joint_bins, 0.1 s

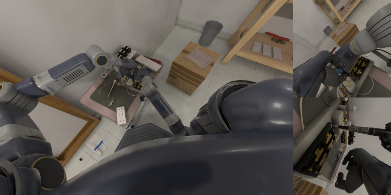R joints 74 -2 -95 104 -38 -52 -26, 513 -174 524, 47 -66 -59, 82 58 1, 13, tips 18 27 106, 18 67 108, 7 44 74, -10 40 66, -21 39 59. L joints 24 78 -89 91 81 -52 -4, 472 -53 610, 1 -3 -100, -35 94 -4, 5, tips 13 -37 124, 24 -53 125, 7 -59 126, -10 -43 56, -22 -42 51. Torso joints 243. Camera 91 -19 1083, 42 -14 -90, -31 -95 0

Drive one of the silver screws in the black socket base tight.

128 128 128 128 128 128 128 35 128 128 128 128 128 128 128 128 128 128 128 128 128 128 128 124 129 125 137 97 118 180 0 128 128 128 128 128 128 128 128 128 128 128 128 128 128 128 128
